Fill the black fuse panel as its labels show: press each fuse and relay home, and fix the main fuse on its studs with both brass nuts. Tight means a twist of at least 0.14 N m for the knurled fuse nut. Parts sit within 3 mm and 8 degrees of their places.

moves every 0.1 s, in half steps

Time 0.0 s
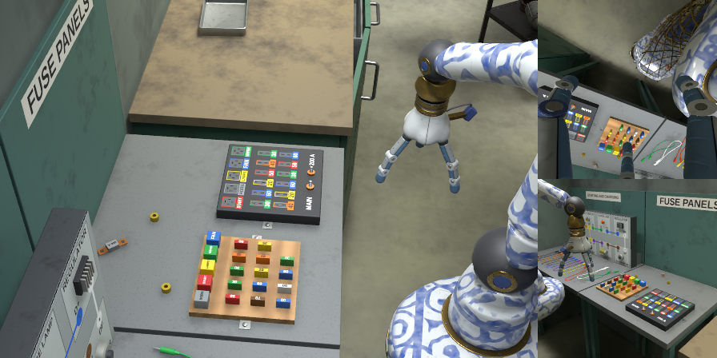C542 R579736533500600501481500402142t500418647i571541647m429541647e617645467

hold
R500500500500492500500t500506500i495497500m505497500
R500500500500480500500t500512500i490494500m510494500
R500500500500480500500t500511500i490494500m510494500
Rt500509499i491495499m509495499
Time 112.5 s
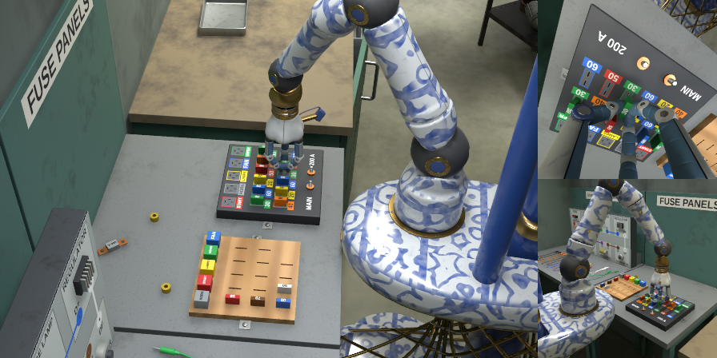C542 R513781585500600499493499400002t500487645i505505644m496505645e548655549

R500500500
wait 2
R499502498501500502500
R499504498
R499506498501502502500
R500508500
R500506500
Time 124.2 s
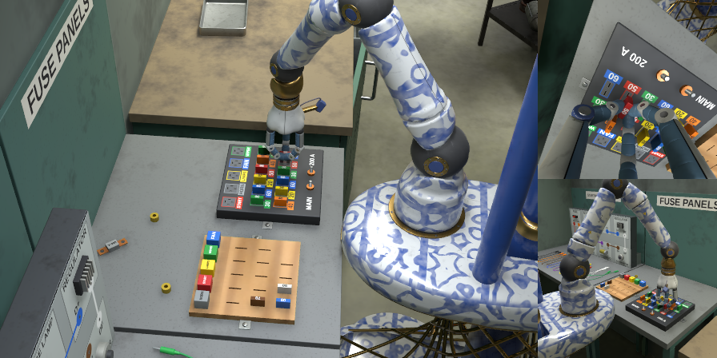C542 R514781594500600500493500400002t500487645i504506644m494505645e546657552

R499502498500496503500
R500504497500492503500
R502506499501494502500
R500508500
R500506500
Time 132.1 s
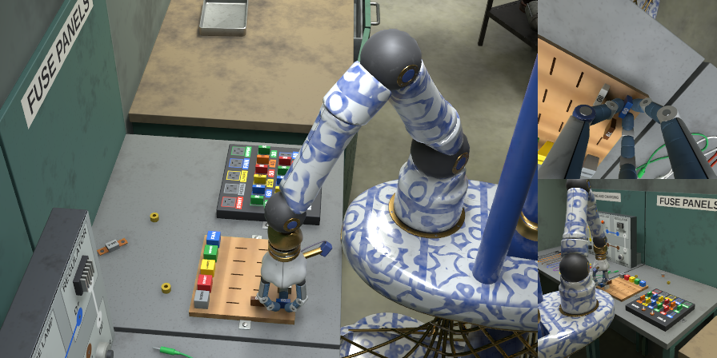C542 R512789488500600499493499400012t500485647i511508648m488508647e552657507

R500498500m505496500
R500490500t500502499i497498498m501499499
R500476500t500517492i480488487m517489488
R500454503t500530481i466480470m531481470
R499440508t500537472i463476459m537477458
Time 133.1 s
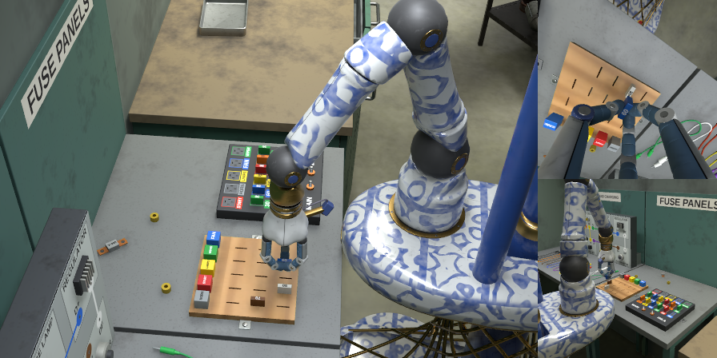C542 R512773503500600498493498400002t500488645i504506644m495506644e563649520

R503500611
R504500610
R503500611e503496525
R502502609
R502500609
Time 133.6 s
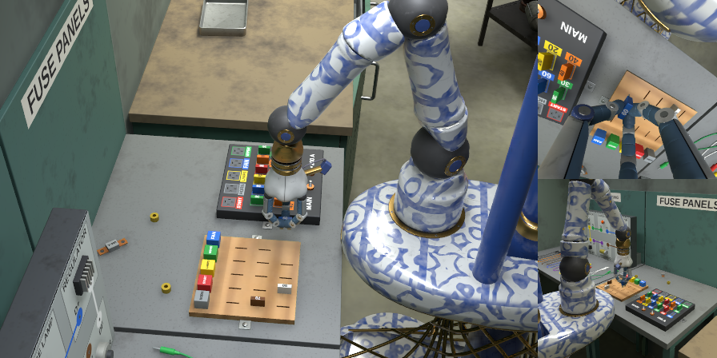C542 R513773533500600498493498400002t500488645i504506644m495506644e564647529

R503500611
R501500612
R502500609
R501500612
R501500612
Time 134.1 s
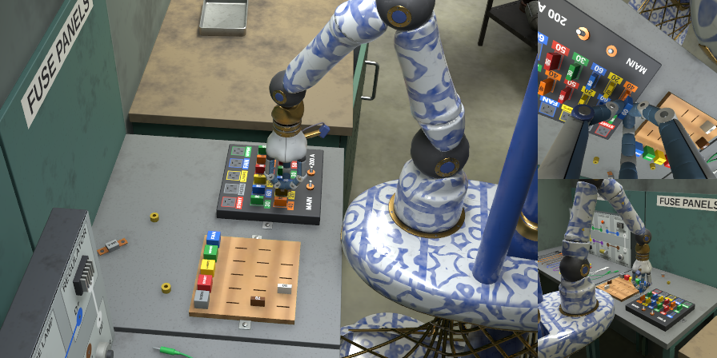C542 R514773563500600499493499400002t500488645i504506644m495506644e560649538

R501502612
R501500612501500502500
R500500610e468518538
R501504605e465522537
R501508595
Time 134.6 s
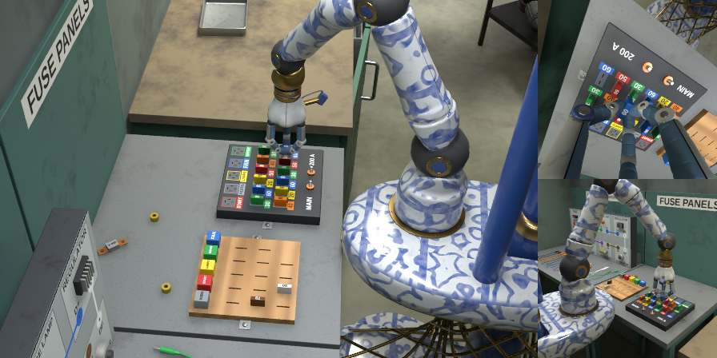C542 R514773592500600499493499400002t500488645i504506644m495506644e551653548

R503520569
R502532540
R499532516
R499524506
R502516499
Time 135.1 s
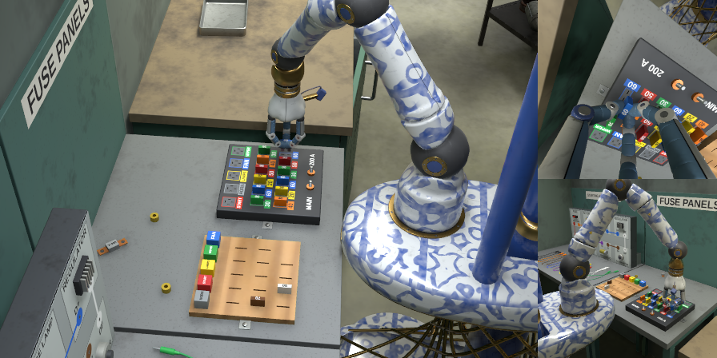C542 R515780603500600499493499400002t500488645i504506644m495506644e545659556

R499508498
R499504498
hold
hold
hold
R500502500503498500500
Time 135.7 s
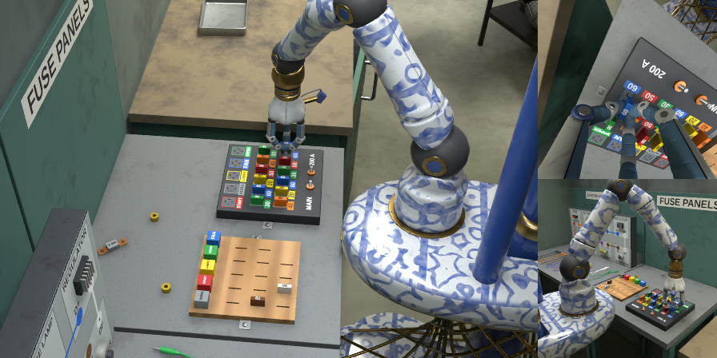C542 R515781603500600499493499400002t500488645i504506644m495506644e544659556

R502504499504496502500
R502506499504496502500
R501506502501498502500
R498506501
R500506500
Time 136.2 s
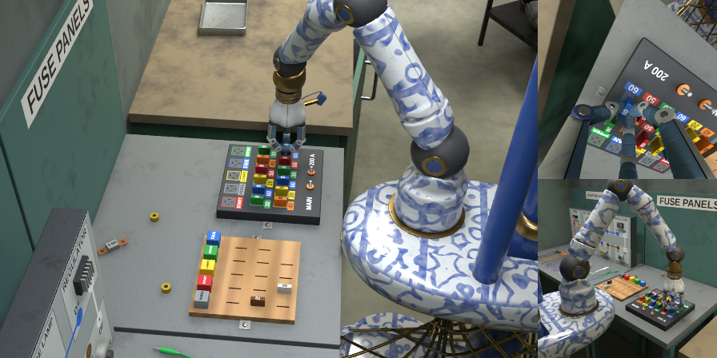C542 R515783603499600501496501400002t500488645i504506644m495506644e544659556

hold
hold
hold
R500508500
R500514500
R500520500
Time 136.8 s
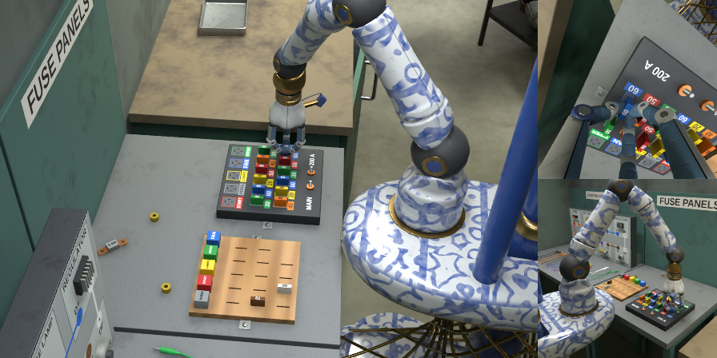C542 R515784603498600502495502400002t500488645i504506644m495506644e544660557

R503524500
R502526499i466476460
R500522500
R500522500
hold
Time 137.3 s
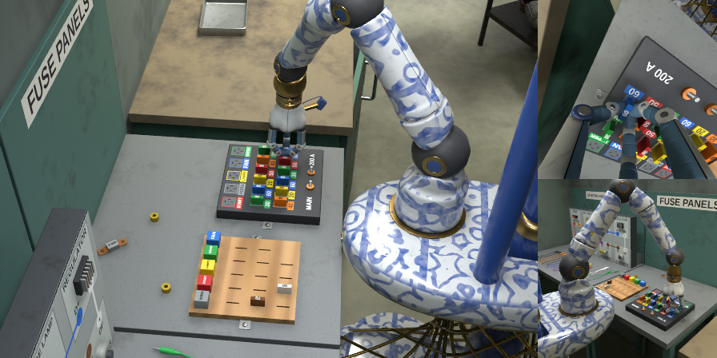C542 R515786603498600502495502400002t500489644i504507643m495506644e543661558

Ri466476461
Rt500532476
R500512497
R500504497
R502500499
R500498500
Ri466476460
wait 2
Rt500518490i480486483m521486483
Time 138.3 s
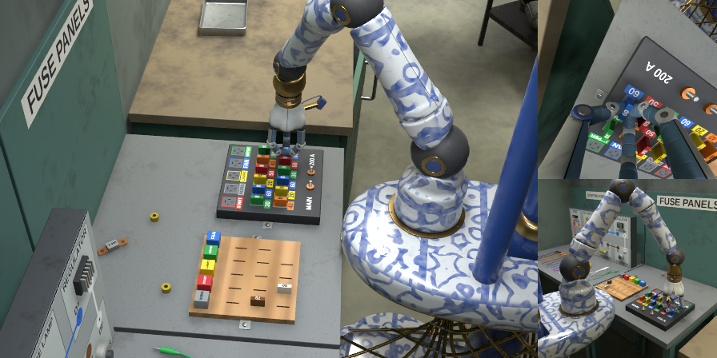C542 R515786603499600501495501400002t500488644i504507644m495506644e543660558

Rt500500499i499500500m501500500
Rt500499500i501500500m499500500
Rt500499500i501501500m499501500
R500500500t500499499i501500499m499500499
Rt500499499i501501499m499501499
Rt500493500i508503501m493503500
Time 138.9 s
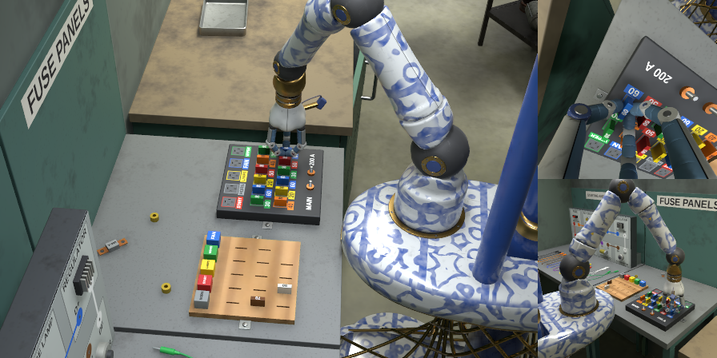C542 R515786603499600501495501400009t500484645i507508644m492508645e543660558

Rt500491501i510503502m492503501
Rt500494502i510502502m492502502
Rt500499501
Rt500502501m497500501
hold
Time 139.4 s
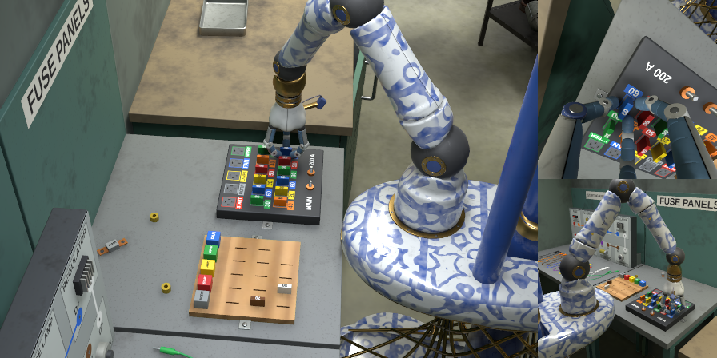C542 R515786603499600501495501400026t500478646i517511646m483510646e543660558

Ri501500500
hold
R500492500
R500482500
R497470492
R490460483
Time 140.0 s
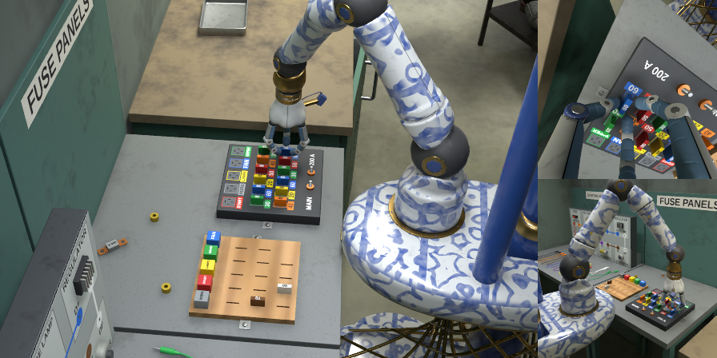C542 R515782602498600502495501400026t500479647i518511646m482510646e545658556

R478460462t500494500i505503500m494503500e513482459
R462470433t500492500i507504500m492504500
R450484413499502498500t500493500m493504500
R446494403
R445498402
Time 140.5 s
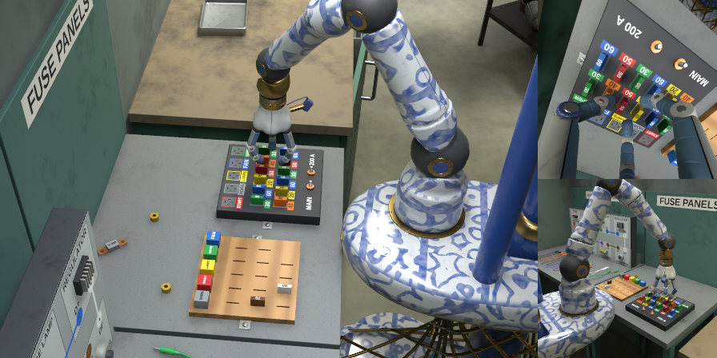C542 R504775584499600501494501400041t500471647i525515646m475514647e547655544

R443500399497500500500
R445500402e482508454
R443500403497502500500
R444500400
R444500400
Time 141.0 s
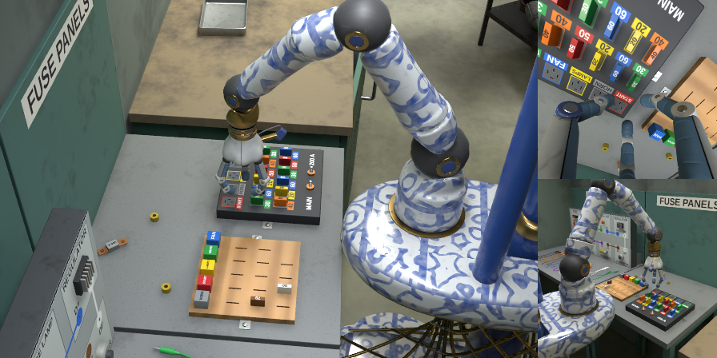C542 R489775558500600500493500400042t500471647i525515646m474515647e543657532

R444502400497500500500
R444504405
R451510417
R466520438
R479526463
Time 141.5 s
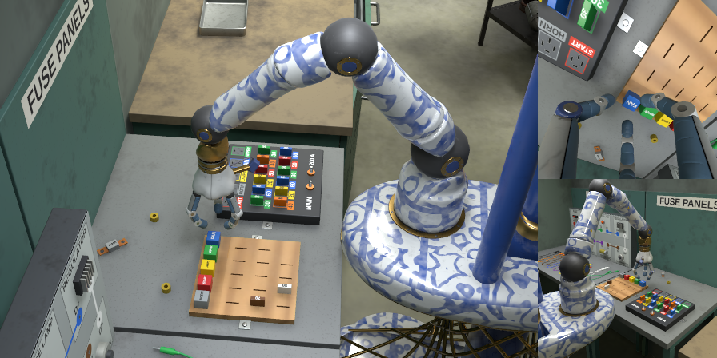C542 R476778534501600499493499400042t500471647i525515646m474515647e537663522

R491524484e484516484
R499518498e491510491
R501512502
R500508503
hold
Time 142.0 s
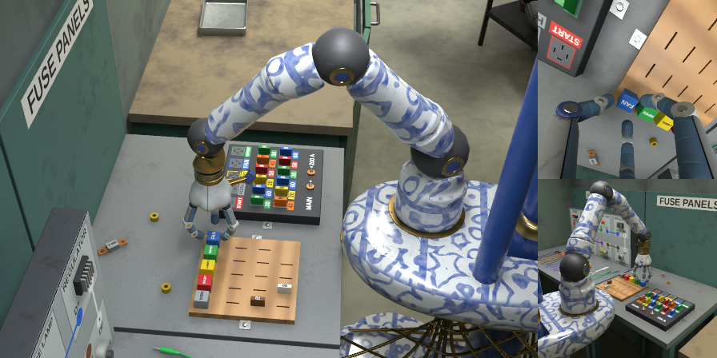C542 R475782533500600499493499400042t500471647i525515646m474515647e534665520

hold
hold
R500506500
R500514500
R500520500
R500520500t500503500i499499500m502499500
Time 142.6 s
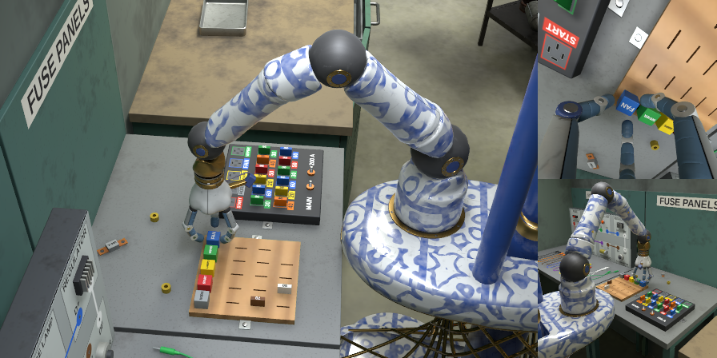C542 R474785532500600499494499400042t500471647i525515646m474515647e532667520

R501516502t500505500i497498500m504498500
R500510503t500505500m504498500
R500506500t500505500i497498500m504498500
R500502500t500505500i497498500m504498500
Rt500505500i497498500m504498500
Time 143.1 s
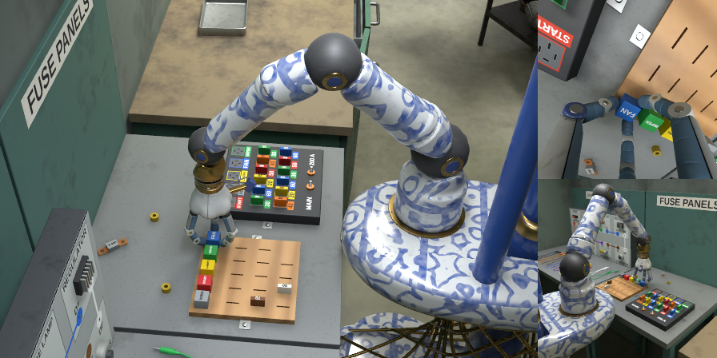C542 R474788533500600499494499400031t500478647i522513646m479512647e531668520

Rt500505500i497498500m504497500
Rt500501500i499500500m502499500
R500498500t500506497i491495496m510495495
R500490500t500512493i483490491m517490490
R500478500t500516491i478487488m522488487
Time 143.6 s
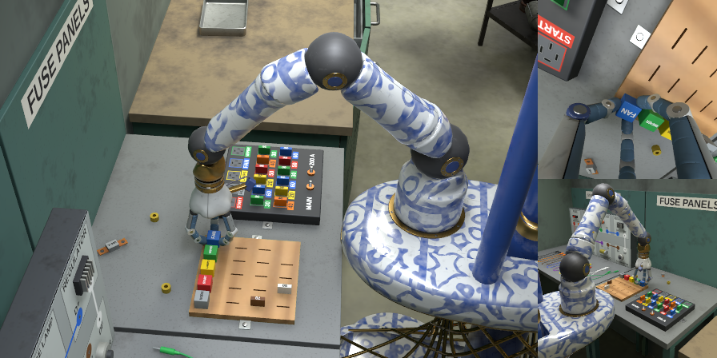C542 R474787533500600499494499400026t500482646i520511646m482510646e531668521

R501462502i479489488
R500448507t500512494i479491489m521491489
R505450524t500509496i478493489m521493489
R507462544m522493489
R511480571i478494489m522494489
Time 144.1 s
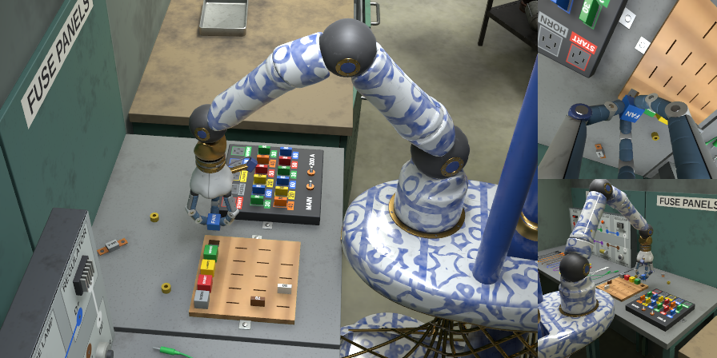C542 R475776538500600499493499400020t500487643i520508645m482507645e537662524

R513492591t500507497
R516498602502502499500i477494489m523494489e494500536
R516498602i477495489e492502537
R517500603m523495488e491504543
R515500604m524495488e491506546
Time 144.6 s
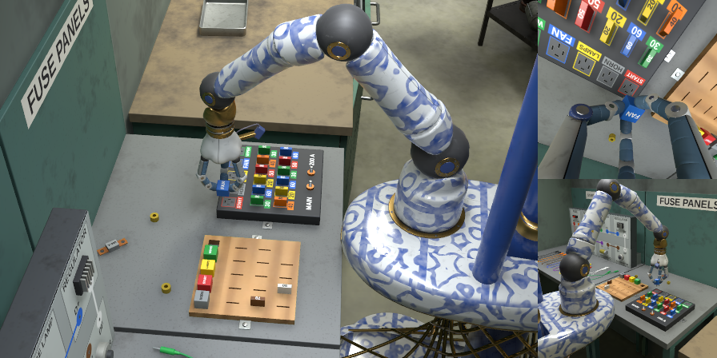C542 R479775564500600499493499400020t500487644i519509645m482508645e536662535

R515500604e492510547
R516500602t500506497i477495489e492510547
R516500599e491512546
R513502591i477496489m524495488e491514543
R510510566t500505498e490516534
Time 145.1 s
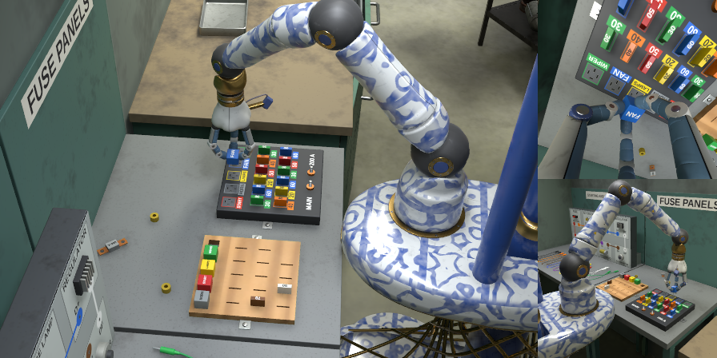C542 R484775590501600499493499400020t500488643i519509645m482508645e533665548

R506516540e492512523
R503518518t500504498m524496488e493510510
R501516504e493508505
R502512499i476496489e496504501
R502508499e497502500
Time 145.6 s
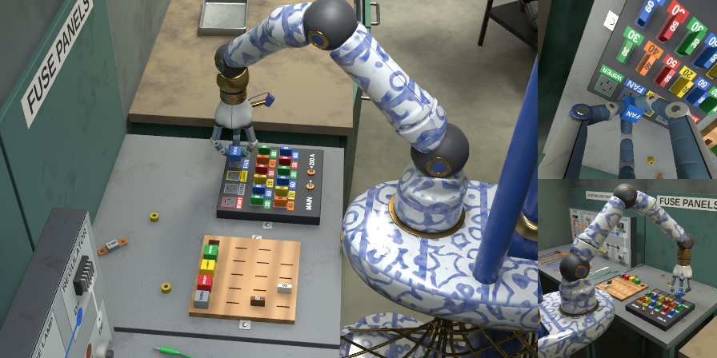C542 R485779596501600500493500400020t500488644i519509645m482509645e531668551

Rt500503499
Ri476496488m524496488
hold
hold
R500500500499504508500t500502499i475497488m525497488
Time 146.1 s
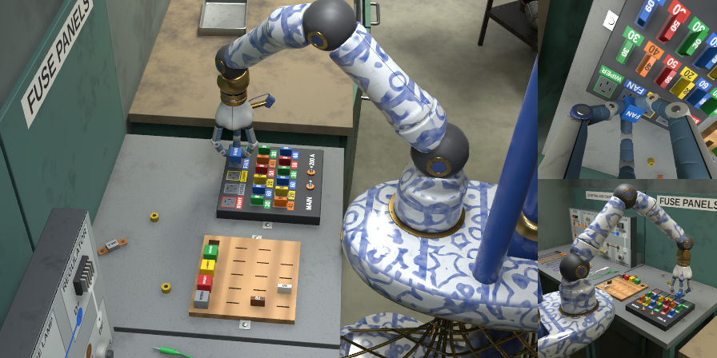C542 R485780596501600500493500400020t500487644i519509645m482509645e531668551

R501502502498508518500
R502502503496510522500
R502500503497510520500m525497487
R501500502498506511500t500501499
R501500502
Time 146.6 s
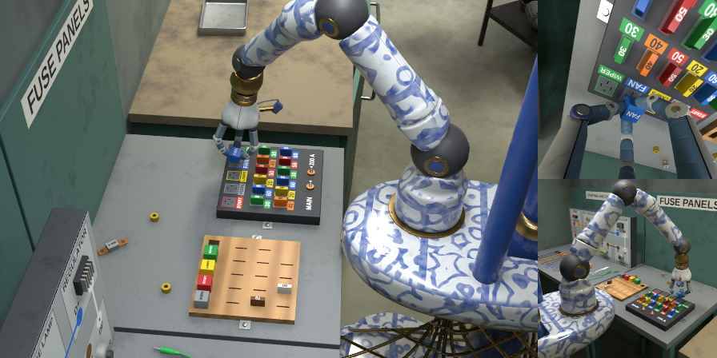C542 R484780596485599498486496401020t500487644i519510645m482509646e537664555

hold
hold
R501502502500502503500
R502506503499504506500
R502508503t500501500
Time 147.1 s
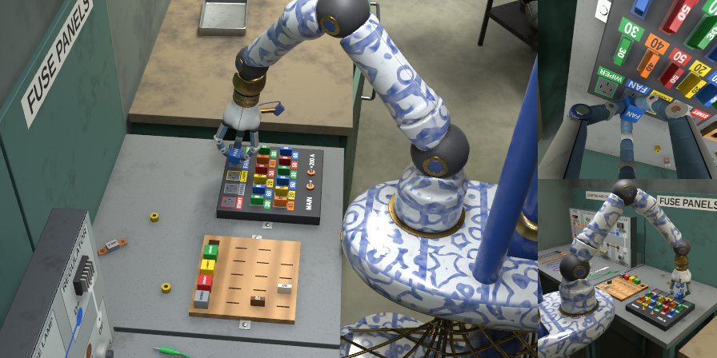C542 R485781597483599498484495401020t500487644i519510645m482509645e537664556

R501508502500500503500
R500508500
R500510500
hold
hold
R500502500
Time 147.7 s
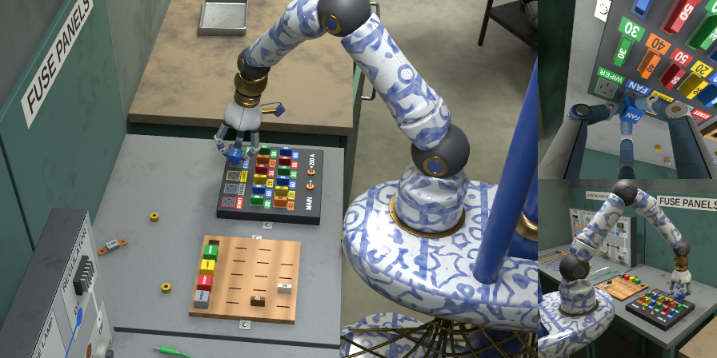C542 R485782597482598498484495401020t500487644i518510644m481509645e537664557

R500498500
R500496500
hold
hold
hold
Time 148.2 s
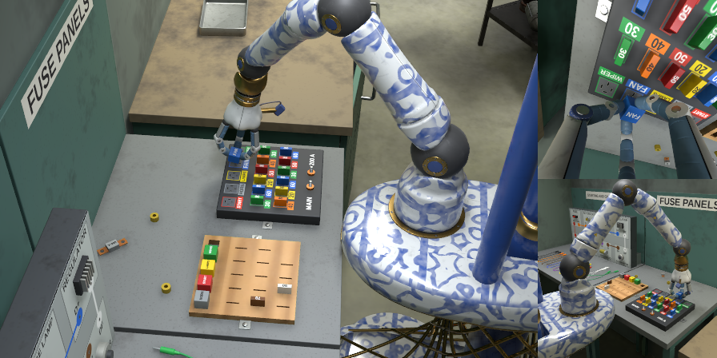C542 R485781597482598498484495401021t500487644i519510645m482509645e538664556

R500500500498498497500
R500500500497496492500
R500504500
R500508500499498498500
R500506500
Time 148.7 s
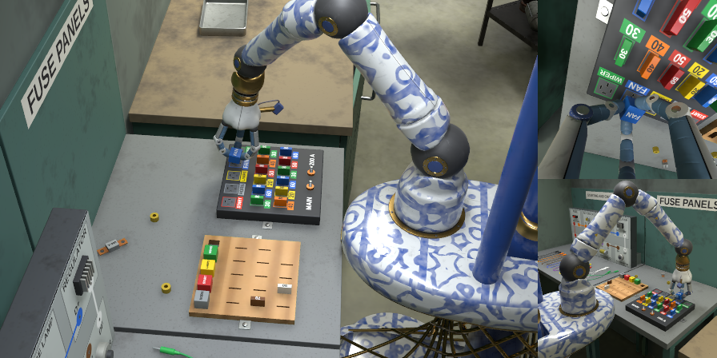C542 R485782597485599496486494401020t500487644i519510645m482509645e536665557

R500508500
hold
hold
R500514500t500504498i469492482m532492481
R501522502t500513493i461486471m540486470
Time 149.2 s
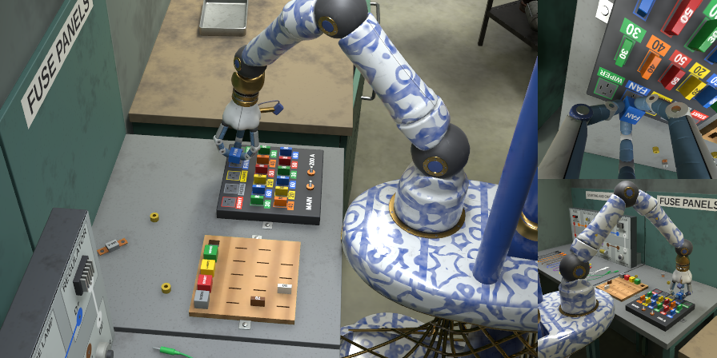C542 R485782597485599496486494401019t500487644i518509644m481508645e536665557

R501530504t500514492i461486470m542486468
R501536504t500522485i468483477m535483475
R499532498t500519487m535487476
R499530496
R498530494t500516489i469485479
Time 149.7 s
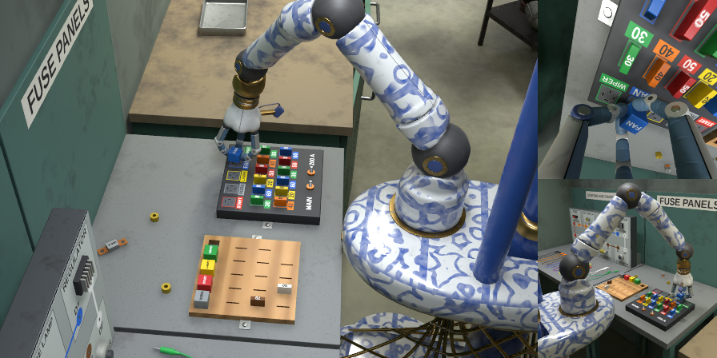C542 R485785599485599496486494401014t500493640i517507641m481501643e535667559

hold
R499526491
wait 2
R499512491
R499502491
R499500491
